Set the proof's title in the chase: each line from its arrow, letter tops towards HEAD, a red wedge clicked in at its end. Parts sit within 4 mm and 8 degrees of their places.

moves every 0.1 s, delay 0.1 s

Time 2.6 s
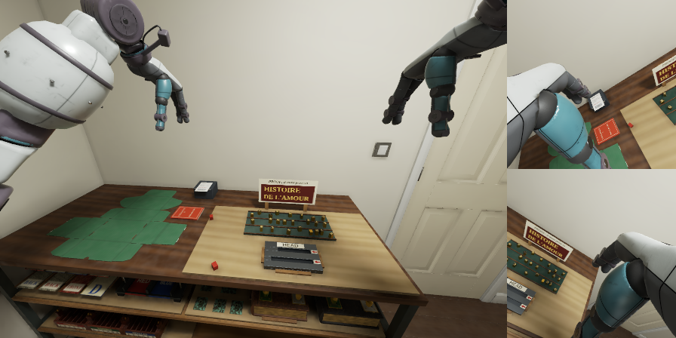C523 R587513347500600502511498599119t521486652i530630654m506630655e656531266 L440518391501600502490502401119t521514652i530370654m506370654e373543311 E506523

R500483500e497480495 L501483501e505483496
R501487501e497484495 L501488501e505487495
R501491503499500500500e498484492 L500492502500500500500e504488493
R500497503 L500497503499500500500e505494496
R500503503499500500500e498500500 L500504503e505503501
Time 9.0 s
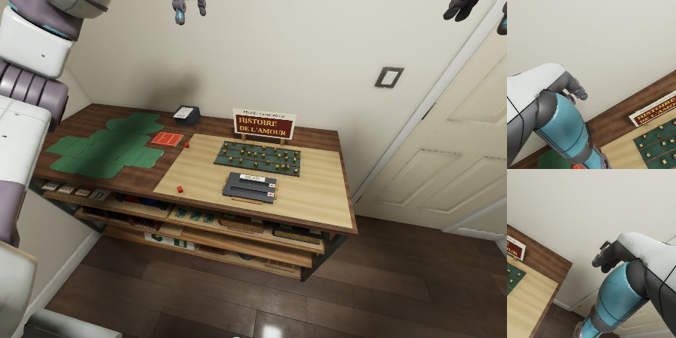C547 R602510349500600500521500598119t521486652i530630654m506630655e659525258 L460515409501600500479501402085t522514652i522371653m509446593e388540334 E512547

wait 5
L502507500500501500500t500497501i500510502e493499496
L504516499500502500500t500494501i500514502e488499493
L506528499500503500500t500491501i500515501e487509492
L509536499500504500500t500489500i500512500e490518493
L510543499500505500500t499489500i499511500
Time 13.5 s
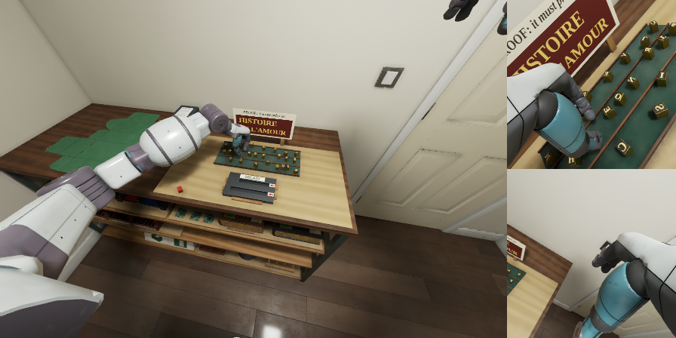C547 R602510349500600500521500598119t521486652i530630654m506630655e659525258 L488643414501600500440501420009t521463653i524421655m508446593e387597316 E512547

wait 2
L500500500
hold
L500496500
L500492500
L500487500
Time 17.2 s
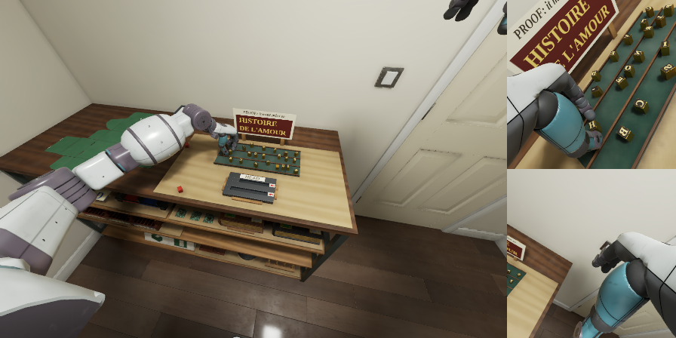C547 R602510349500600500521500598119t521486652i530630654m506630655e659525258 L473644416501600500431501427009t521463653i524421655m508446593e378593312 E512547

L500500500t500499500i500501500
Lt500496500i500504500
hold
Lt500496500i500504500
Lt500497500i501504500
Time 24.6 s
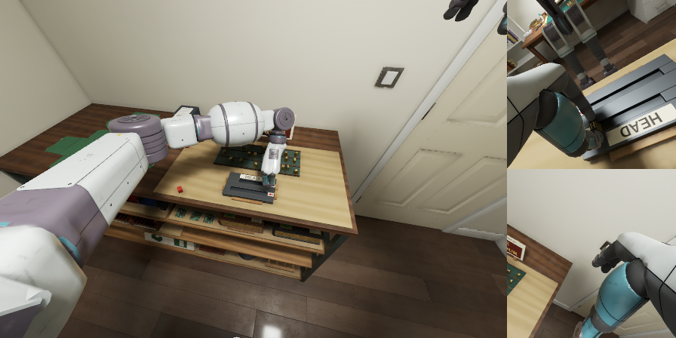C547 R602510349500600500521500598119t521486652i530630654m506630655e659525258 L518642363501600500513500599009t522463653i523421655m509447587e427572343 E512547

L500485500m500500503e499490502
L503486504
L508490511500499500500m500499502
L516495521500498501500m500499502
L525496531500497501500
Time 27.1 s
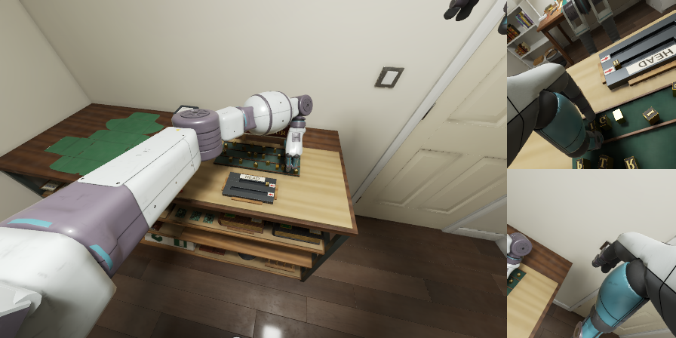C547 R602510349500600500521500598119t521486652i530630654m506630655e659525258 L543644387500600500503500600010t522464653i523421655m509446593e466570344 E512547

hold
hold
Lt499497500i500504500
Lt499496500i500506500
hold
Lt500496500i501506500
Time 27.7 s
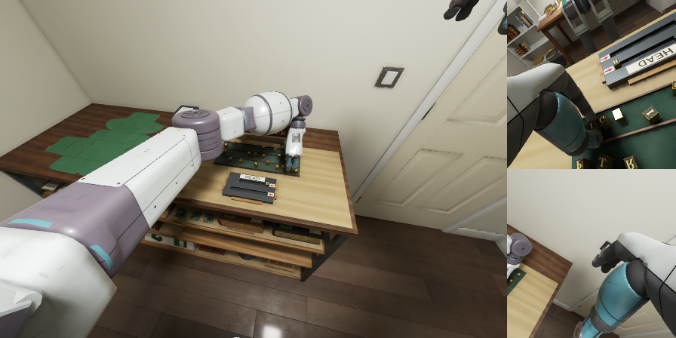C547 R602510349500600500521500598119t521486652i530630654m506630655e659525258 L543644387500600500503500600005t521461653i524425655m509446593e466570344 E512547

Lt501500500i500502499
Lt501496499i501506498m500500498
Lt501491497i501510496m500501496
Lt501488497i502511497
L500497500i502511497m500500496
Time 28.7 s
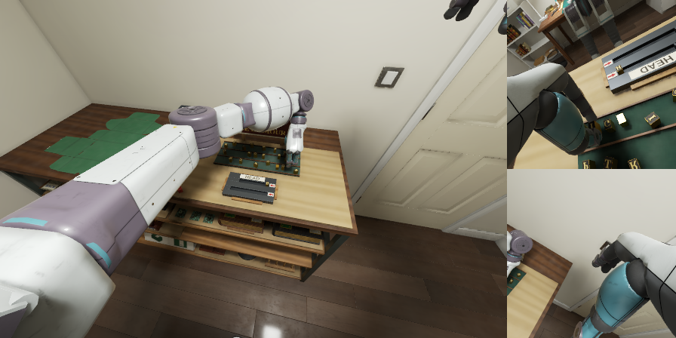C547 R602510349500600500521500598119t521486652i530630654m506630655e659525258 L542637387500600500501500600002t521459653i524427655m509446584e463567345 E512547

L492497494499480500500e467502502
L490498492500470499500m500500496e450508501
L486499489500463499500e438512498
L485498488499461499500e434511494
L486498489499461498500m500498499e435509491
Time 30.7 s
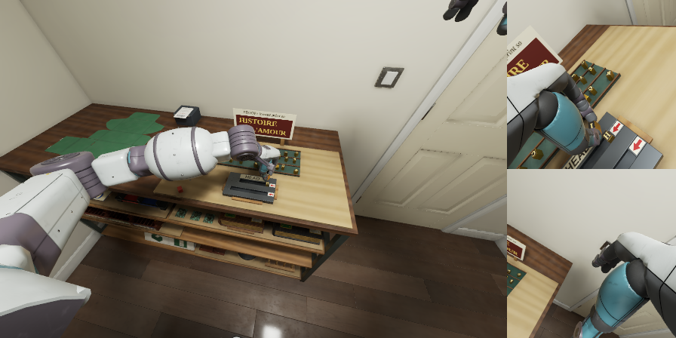C547 R602510350500600500521500598119t521486652i530630654m506630655e659525258 L516635367502600500452501412003t521459653i524427655m509444579e388589322 E512547

L491501493500473501500e514514501
L493503494500480502500
L496502497500487502500
L498503498500493502500t502489497
L499505499
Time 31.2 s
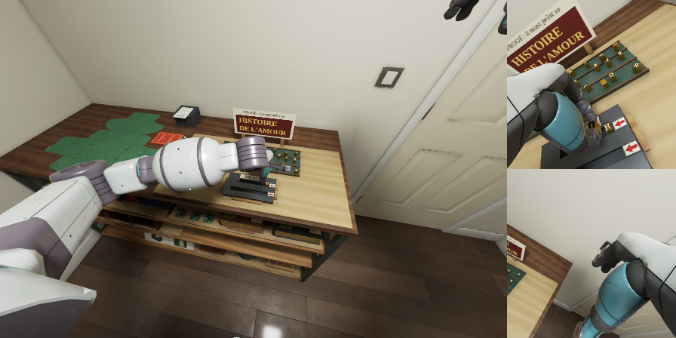C547 R602510349500600500521500598119t521486652i530630654m506630655e659525258 L513635364502600500484500401003t521459653i524427655m509444579e392594321 E512547

L500504499
hold
hold
hold
L500501501500499500500
L500503502500497500500
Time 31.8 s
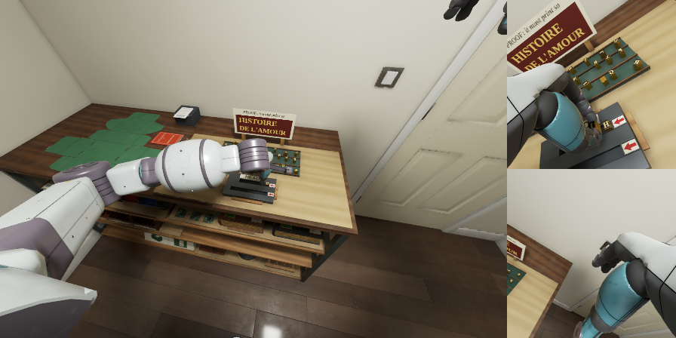C547 R602510349500600500521500598119t521486652i530630654m506630655e659525258 L513636364501600500484500401003t521459653i524427655m509444579e393595321 E512547

L501505503500496499500
L501506503500496499500
L500506502
L500505500
L500505500
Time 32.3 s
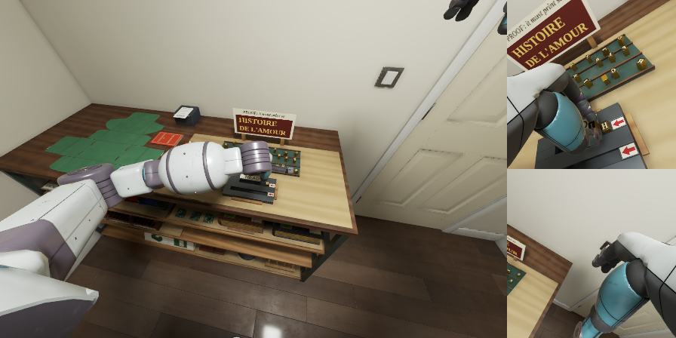C547 R602510349500600500521500598119t521486652i530630654m506630655e659525258 L513639365502600500489500401003t521459653i524427655m509444579e394597321 E512547

L500505500
L502505500
L503505499
L503504499
hold
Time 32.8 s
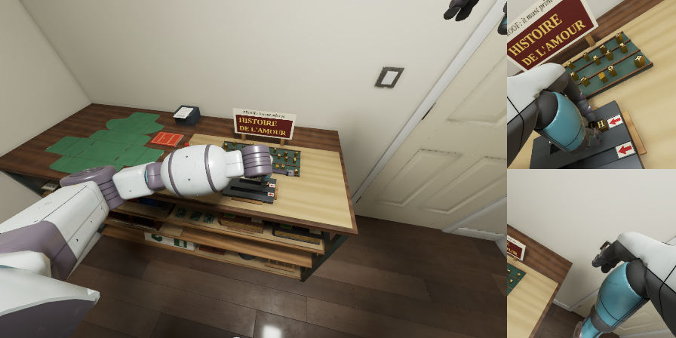C547 R602510349500600500521500598119t521486652i530630654m506630655e659525258 L514642365502600500489500401003t521459653i524427655m509444579e395598320 E512547

hold
L500500500t503490497i501509497
Lt501496499i500504499
Lt499500500i501500500
Lt499501500i500499500
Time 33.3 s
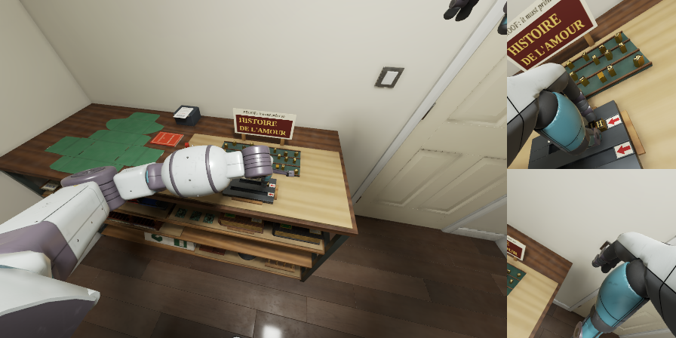C547 R602510349500600500521500598119t521486652i530630654m506630655e659525258 L514642365502600500489500401004t522460653i524426655m509444579e395599320 E512547

Lt500501500
Lt500501500i499499500
Lt501502500i500498500
Lt500504500i500496500
Lt500503500m500500501
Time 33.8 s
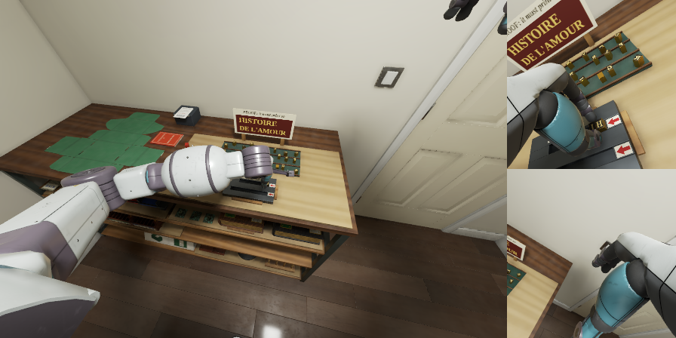C547 R602510349500600500521500598119t521486652i530630654m506630655e659525258 L514642365502600500489500401008t521463653i524424655m509444579e395599320 E512547

Lt500501500i499497500m500499504
Lt500499500m500502509
L500497500m500503507
L500493500m500500504
L500488500m500500503e500493504
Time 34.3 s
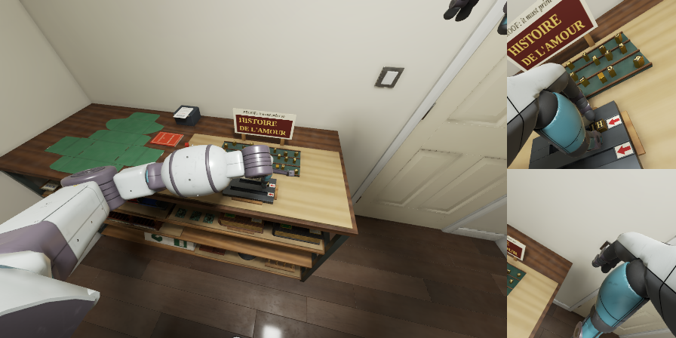C547 R602510349500600500521500598119t521486652i530630654m506630655e659525258 L514641365502600500489500401009t521464653i523421655m509446587e395598321 E512547

L500485500500499500500m500501504e501491506
L499486505500494500500m499501504
L498491512500488500500
L497495523500478501500m500499502
L496497532500468501500m500499502
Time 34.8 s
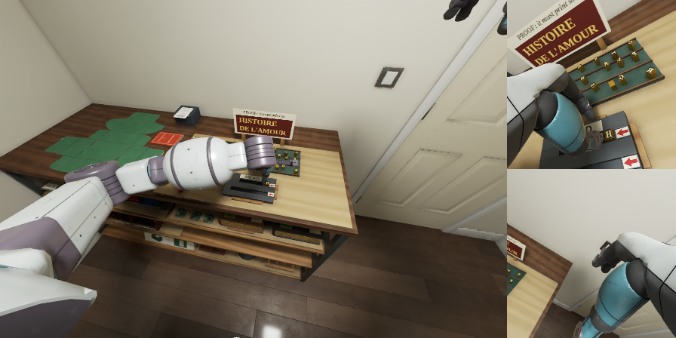C547 R602510349500600500521500598119t521486652i530630654m506630655e659525258 L513635370502600500508500400009t521463653i523420655m508447591e401597324 E512547

L496498537500463500500e540508513
L496500537500462501500e542506512
L496501534500466501500e538498514
L496504528500471501500e525473523
L495505522501477502500e514461525
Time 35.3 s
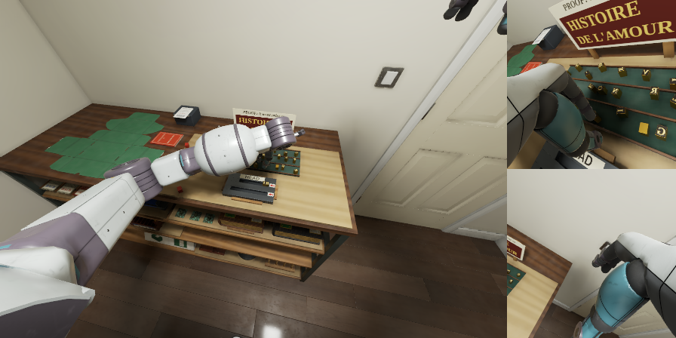C547 R602510350500600500521500598119t521486652i530630654m506630655e659525258 L511636387503600499566497425010t521463653i523420655m508446593e419596332 E512547

L495502517501483501500e510468518
L497503509500490500500e506484509
L499501504
L500499501
hold
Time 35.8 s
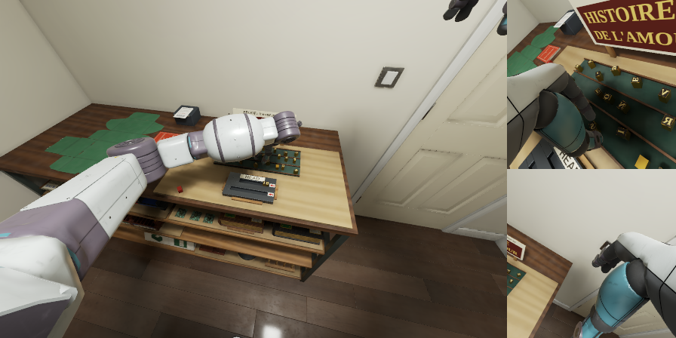C547 R602510349500600500521500598119t521486652i530630654m506630655e659525258 L510637392502600500577499437010t521463653i523420655m508446593e422587337 E512547

hold
L495503500e495496501
L488507501e487489501
L487511501501500500500e487485502
L493513501e493486503
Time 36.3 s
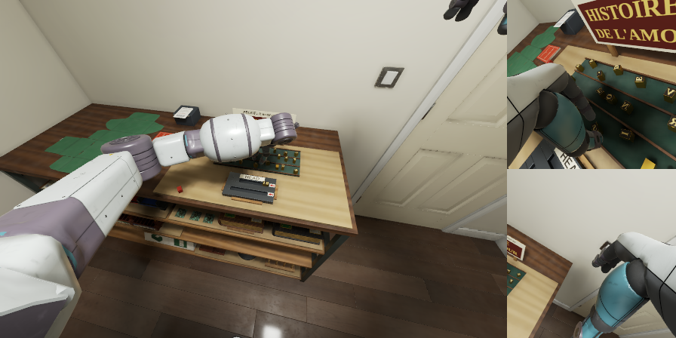C547 R602510349500600500521500598119t521486652i530630654m506630655e659525258 L506640393502600501577499437010t521463653i523420655m508446593e418583338 E512547

L498513500e498491503
L500509500
L501504500
L500502500
hold
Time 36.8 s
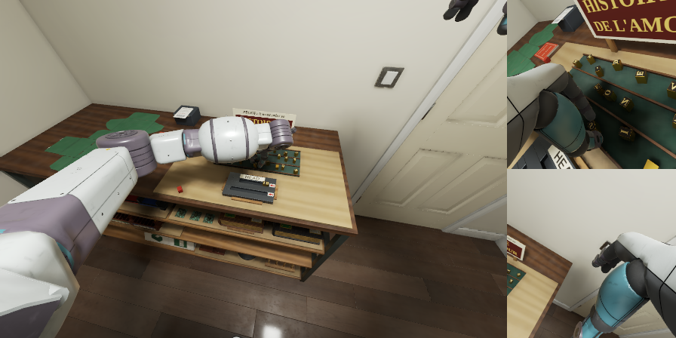C547 R602510350500600500521500598119t521486652i530630654m506630655e659525258 L506644393502600501577499436010t521463653i523420655m508446593e417581338 E512547

hold
Li500502500
Lt500496500i501506500
Lt500495500i501507500
Li501507500
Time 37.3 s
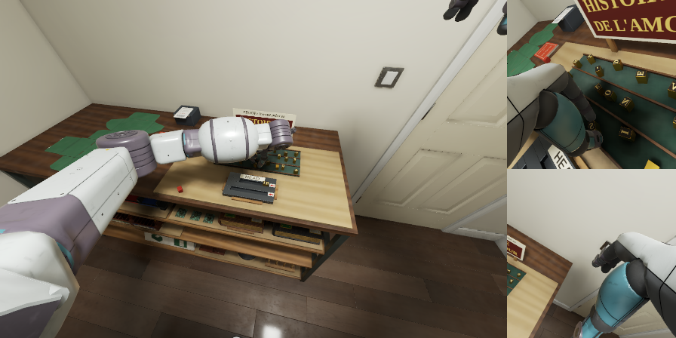C547 R602510350500600500521500598119t521486652i530630654m506630655e659525258 L506644393502600501577499436005t521461653i524425656m508446593e417581338 E512547

Lt500501500i500503499
Lt501496499i501506498m500500499
Lt501491497i501509496m500500496
Lt501487496i502511496
Lm500500496
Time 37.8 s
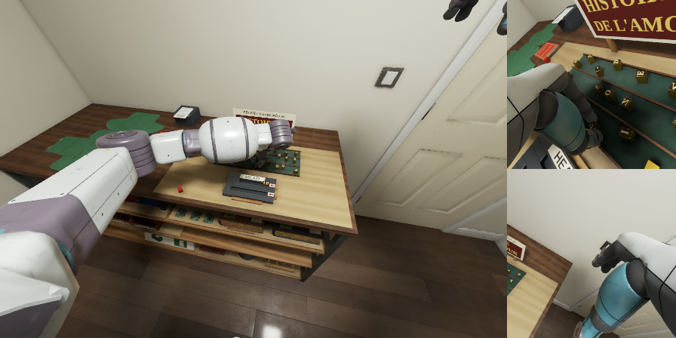C547 R602510350500600500521500598119t521486652i530630654m506630655e659525258 L506644393502600501577499436003t521460653i524428655m508446590e417581338 E512547

L500497500m500500496
L500492500m500500496
L500486500m500500496e499488504
L500481500e499478507
L500483496499504500500t502489497m500500496e495478506
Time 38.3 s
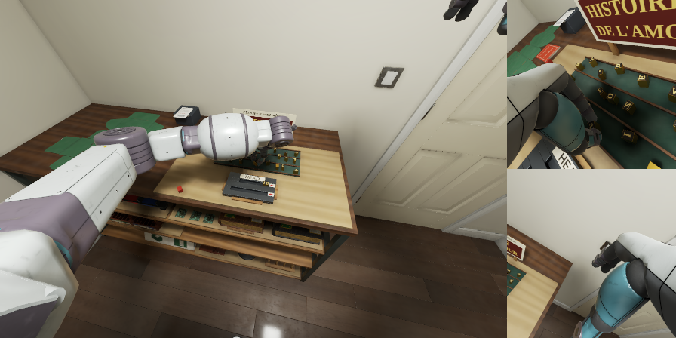C547 R602510350500600500521500598119t521486652i530630654m506630655e659525258 L506638393502600502577500436002t521459653i524428655m509445584e417576340 E512547

L501490491499510500500e490486502
L502497483500517500500m500500496e483492497
L503496477500525500500e476491494
L504496473500530500500m500499498e471490492
L504499470499531500500e470491491
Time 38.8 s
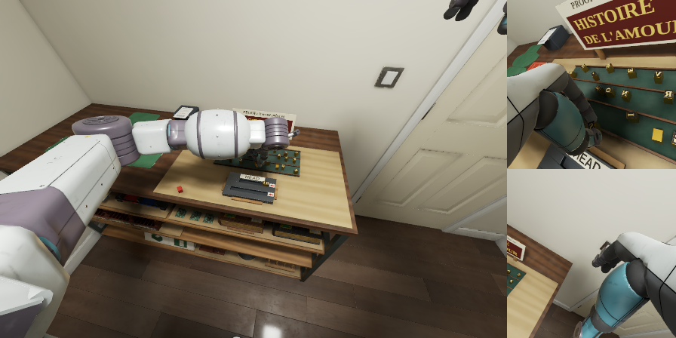C547 R602510350500600500521500598119t521486652i530630654m506630655e659525258 L507635384501600501549501413003t521460653i524428655m509445580e407570338 E512547

L504500470499531500500e469495489
L504500471499531499500e469499486
L504501473499529499500
L503501477500525499500
L502501483500520499500
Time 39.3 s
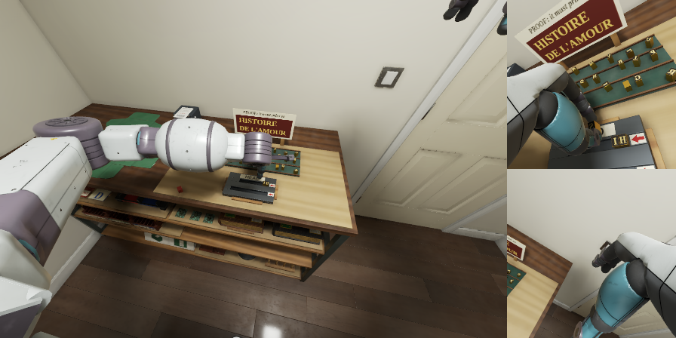C547 R602510350500600500521500598119t521486652i530630654m506630655e659525258 L510635369501600501497501400003t521460653i524428655m509444579e392568332 E512547

L502502488499514499500
L501503493499508499500
L501505497
L500504500
L500502501
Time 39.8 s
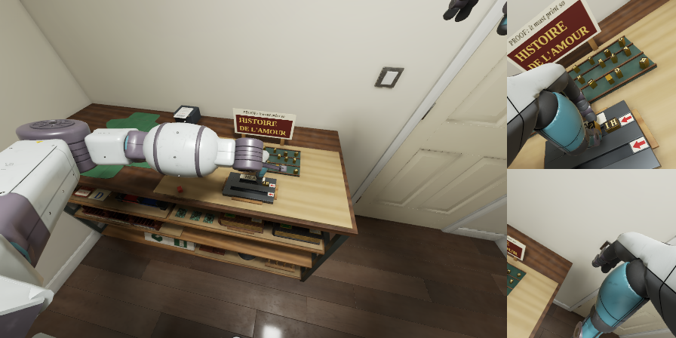C547 R602510350500600500521500598119t521486652i530630654m506630655e659525258 L510637365502600500484501401003t521460653i524428655m509444579e388568330 E512547

hold
hold
hold
L501503500500498500500
L502505501500497500500
L502506501500496500500
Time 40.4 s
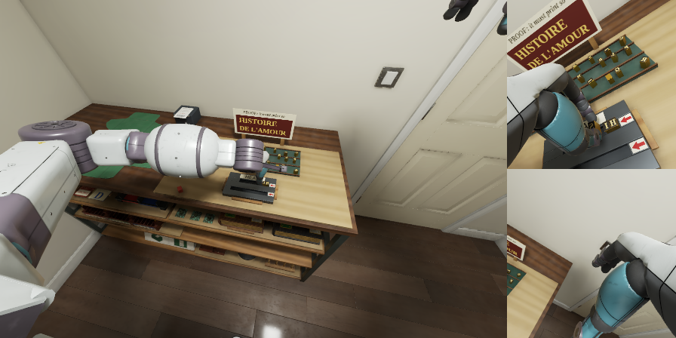C547 R602510350500600500521500598119t521486652i530630654m506630655e659525258 L510638366502600500486501401003t521460653i524428655m509444579e389570330 E512547

L501505501e504500502
L500505500
L499505500
L500506500
L502505500
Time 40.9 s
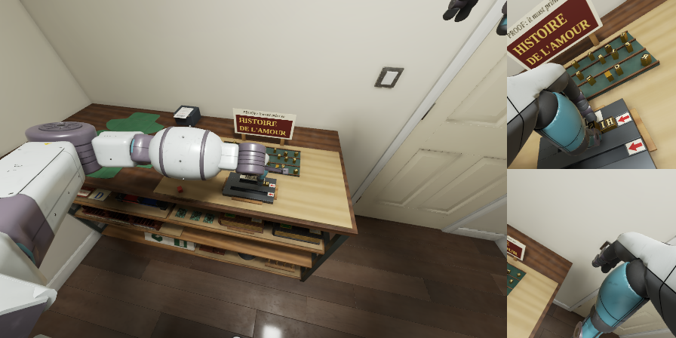C547 R602510350500600500521500598119t521486652i530630654m506630655e659525258 L511641366502600500488501401003t521460653i524428655m509444579e391571331 E512547

L503504500
L502503499
L501501499
hold
L500500500
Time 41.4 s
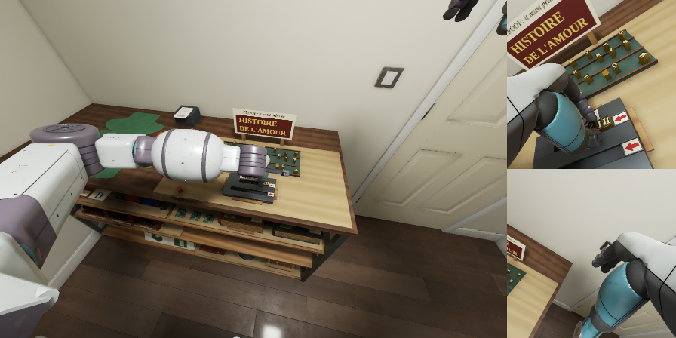C547 R602510350500600500521500598119t521486652i530630654m506630655e659525258 L511642366502600500488501401003t521460653i524427655m509444579e391572331 E512547

hold
hold
hold
L500500500t502494499i501506499
Lt500499500i500501500
Lt500501500i500499500
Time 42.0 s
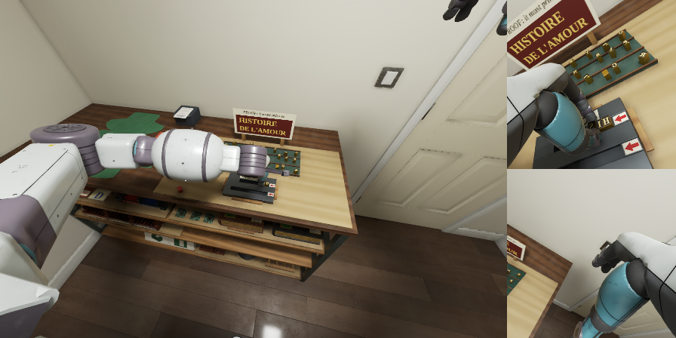C547 R602510350500600500521500598119t521486652i530630654m506630655e659525258 L511642366502600500488501401003t522460653i524427655m509444579e391572331 E512547

hold
Lt500501499i500499499
Lt500501500
Lt500503500i500498500
hold
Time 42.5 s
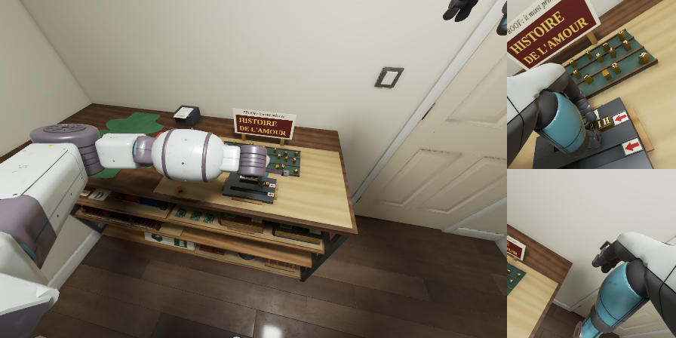C547 R602510350500600500521500598119t521486652i530630654m506630655e659525258 L511642366502600500488501401007t521462653i524425654m509444579e391572331 E512547

L500498500t500501500i499497500m500500502
L500495500i499497500m500501506
L500490500i499497500m500501505
L500485500m500501508
L503485503500501500500m500500506
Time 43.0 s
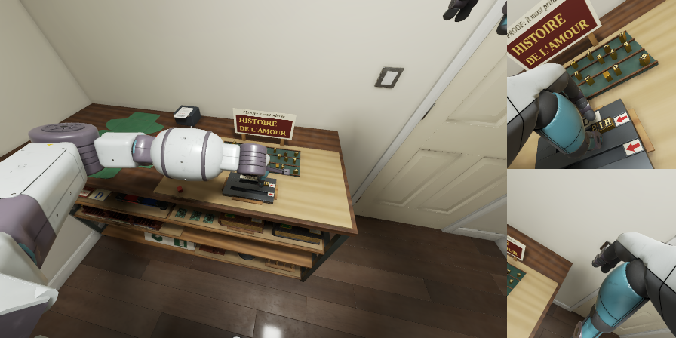C547 R602510350500600500521500598119t521486652i530630654m506630655e659525258 L511639366502600500488501401010t521464653i523421655m509446584e391570331 E512547

L509490509500504501500m500500506
L516496518500507501500e512492509
L525497527500510500500m500500503e517492512
L530497534500513500500e520493512
L532499535500514500500e523495512
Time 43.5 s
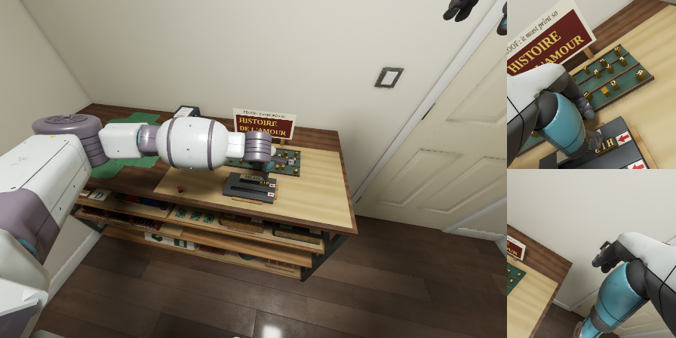C547 R602510349500600500521500598119t521486652i530630654m506630655e659525258 L520635374501600500476500403010t521464653i523420655m509446592e398566336 E512547

L532499535501514499500e524495511
L531502534501514499500e525497510
L529502533501513499500e525498510
L526503529500511499500e523499508
L521505523500509499500e519501506
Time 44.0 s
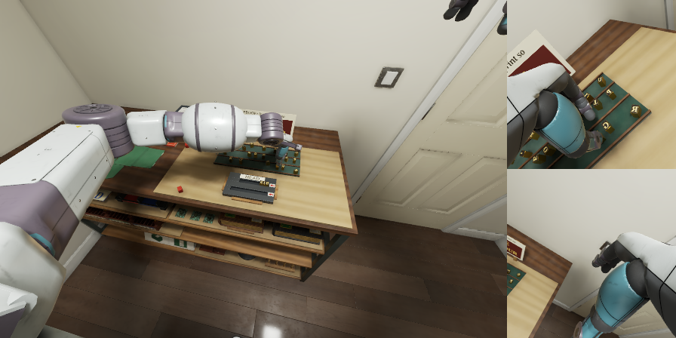C547 R602510350500600500521500598119t521486652i530630654m506630655e659525258 L536635392501600500452500412010t521463653i523420655m509446592e412564342 E512547

L515502517501506499500
L508503509501504499500
L503502504
hold
hold
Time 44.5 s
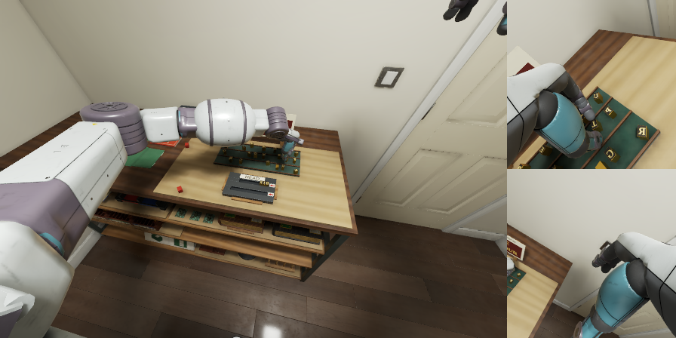C547 R602510350500600500521500598119t521486652i530630654m506630655e659525258 L542637399501600500445501416010t521463653i523420655m509446592e417564343 E512547

hold
L502503507
L503507513
L502512510
L500514504
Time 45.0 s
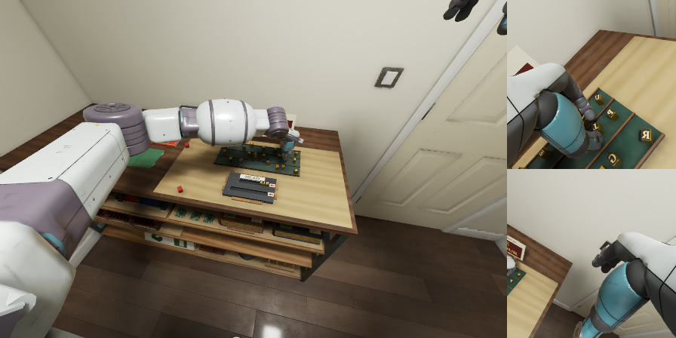C547 R602510350500600500521500598119t521486652i530630654m506630655e659525258 L543639402502600500445501416010t521463653i523420655m509446592e419566343 E512547

L499512501
L500507500
hold
hold
hold
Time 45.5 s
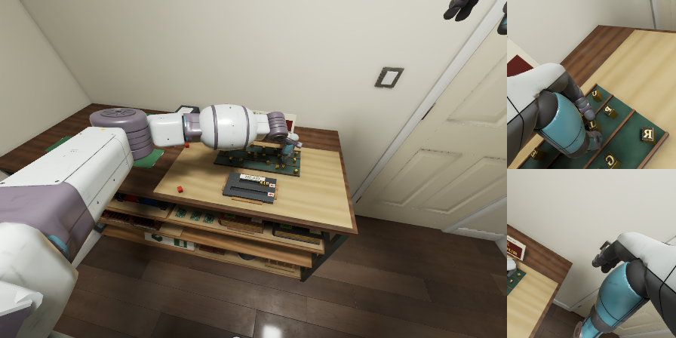C547 R602510350500600500521500598119t521486652i530630654m506630655e659525258 L543643402502600500445501416010t521463653i523420655m509446592e419568343 E512547

hold
Lt500498500i500503500
Lt500497500i500504500
Li500504500
Lt500497500i501505500
Lt500497500i501505500
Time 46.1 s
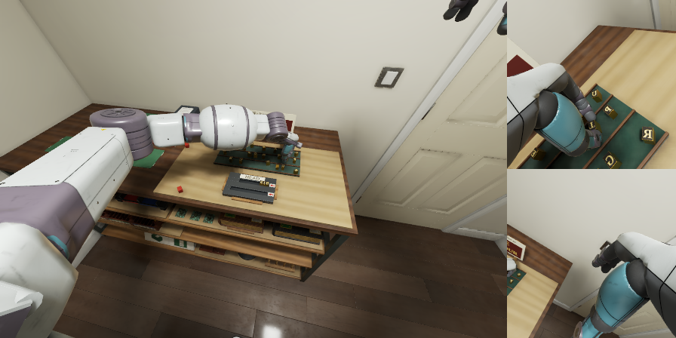C547 R602510350500600500521500598119t521486652i530630654m506630655e659525258 L543643402502600500445501416005t521461653i524425655m509446592e419568343 E512547

Lt500500501i500501500
Lt500498500i500503499
Lt501493498i501507497m500500497
Lt501489496i502511496m500501496
hold
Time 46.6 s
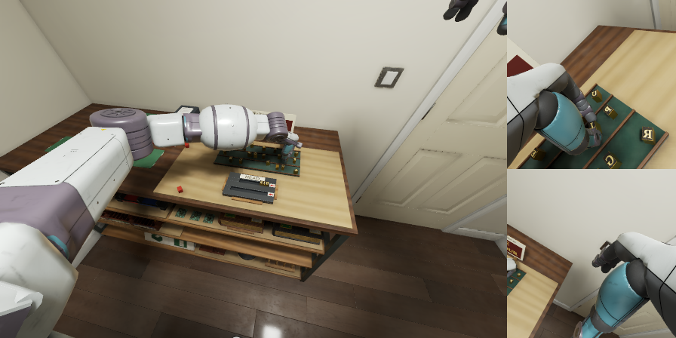C547 R602510350500600500521500598119t521486652i530630654m506630655e659525258 L543643402502600500445501416003t521460653i524427654m509446590e419568343 E512547

L500497500t501489497i501510497m500500496
L500493500m500500496e499493502
L500487500m500500496e498490502
L500481500i502511497m500500496e498489502
L498482499500504500500
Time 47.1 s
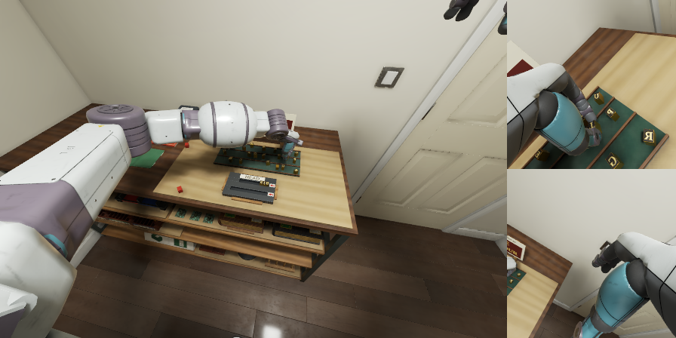C547 R602510349500600500521500598119t521486652i530630654m506630655e659525258 L543638402502600501445502416002t521459653i524427654m509446584e418565343 E512547

L494491495500510500500m500500496
L490497490499520500500
L486498485499531500500t502489497m500499497e478480497
L483498485500534500500e481466499
L484498486500532499500e487468499
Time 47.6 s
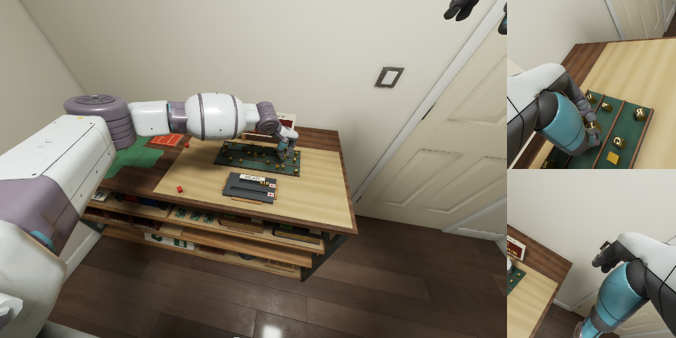C547 R602510349500600500521500598119t521486652i530630654m506630655e659525258 L538635396501600501416501446002t521459653i524427655m509445580e410555342 E512547

L486498487499529500500m500499499e490485498
L487499487499529500500e491504497
L487501486498530500500e493515496
L486499486498531500500e496517496
L485498484499534500500e500517497
